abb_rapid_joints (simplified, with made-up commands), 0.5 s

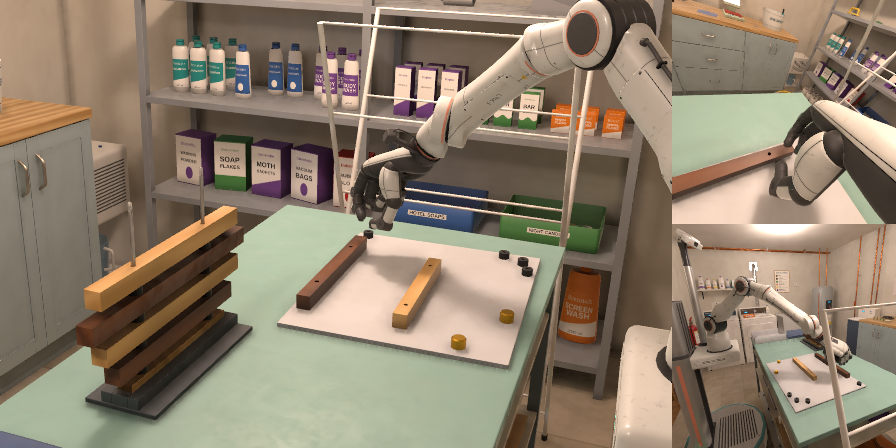R joints 42 46 80 35 23 -34, 697 -455 85, 21 20 -96, 73 -68 1, 16, tips 24 39 154, 24 92 156, 9 62 105, -14 57 93, -30 56 84. Torso joints 575. Base. Camera 221 1047 664, 32 -88 -34, -94 -35 2
MoveAbsJ [42.4,45.8,79.6,35.2,23.2,-34.4], v10, fine, tool0;
g_MoveTo 16.4;
Set_thumb [23.7,39.1,154.4];
Set_index [24.4,91.9,155.9];
Set_middle [8.7,61.7,104.7];
Set_ring [-13.9,57.0,92.8];
Set_little [-30.3,55.6,84.3];
Set_torso [574.7];
Set_base [0.0,0.0,0.0];

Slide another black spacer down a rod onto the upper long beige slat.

MoveAbsJ [47.3,61.6,57.0,26.0,29.1,-23.4], v300, fine, tool0;
g_MoveTo 15.8;
Set_thumb [24.7,40.1,154.4];
Set_index [24.4,92.9,155.9];
Set_middle [8.8,62.0,106.2];
Set_ring [-14.7,57.0,93.5];
Set_little [-29.4,55.5,84.8];
Set_base [0.0,0.1,0.0];
